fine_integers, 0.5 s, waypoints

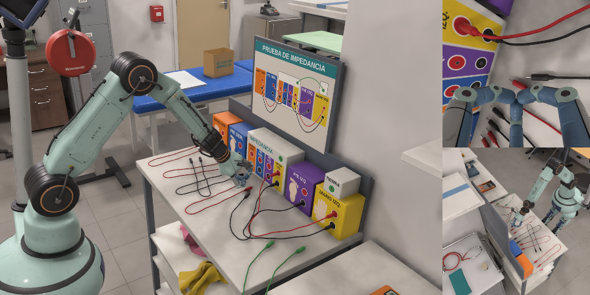R 608 29 913, 59 -4 -81, -80 14 -59, 3, tips 0 -10 131, 9 5 131, -8 5 131. Camera -59 -963 1677, 44 77 -47, 87 -49 1
60804,2884,91308,-17080,19959,-6057,344,0,-1011,13141,857,511,13124,-771,477,13130

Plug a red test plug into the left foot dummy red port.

59824,3931,89759,-17290,20438,-6386,593,0,-1111,13241,957,511,13224,-971,577,13230
